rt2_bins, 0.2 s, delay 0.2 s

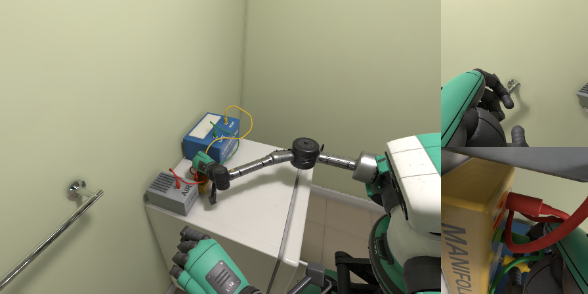R 756 -217 910, 10 -88 -46, 99 6 10, 2, tips 16 35 106, 18 57 108, 6 46 62, -10 43 56, -22 42 51. L 576 264 1144, 59 -27 -76, -69 32 -65, 14, tips 17 -27 107, 17 -67 108, 6 -43 74, -10 -41 66, -21 -39 60. Base. Camera 463 426 1553, 26 -73 -63, -94 -33 -1

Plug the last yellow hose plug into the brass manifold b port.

0 128 129 126 128 128 128 254 128 128 128 128 128 128 128 128 128 128 128 128 128 128 128 128 128 128 128 128 128 218 128 128 128 128 128 128 128 128 128 128 128 128 128 128 128 128 128 128
